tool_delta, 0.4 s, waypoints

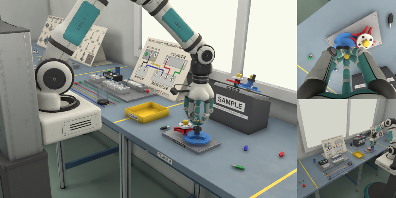R 189 491 1130, -1 100 -2, 68 3 73, 14, tips 0 -13 146, 13 -4 146, 9 12 146, -9 13 146, -14 -4 146. Base. Camera 590, 0 34 94, 100 -1 0

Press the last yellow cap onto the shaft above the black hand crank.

R500500502499500500487t500512493i484506489m491487491r510485489l516506489 B500500500
